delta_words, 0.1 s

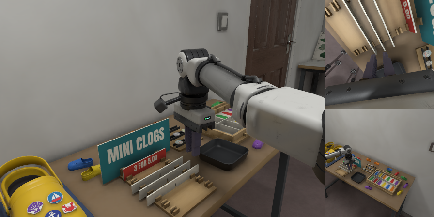R 69 309 547, 0 100 0, -49 0 87, 16. Base. Camera 385, -1 33 94, 100 3 0

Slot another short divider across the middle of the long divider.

R left 24 down 3 near 36 ccw 10
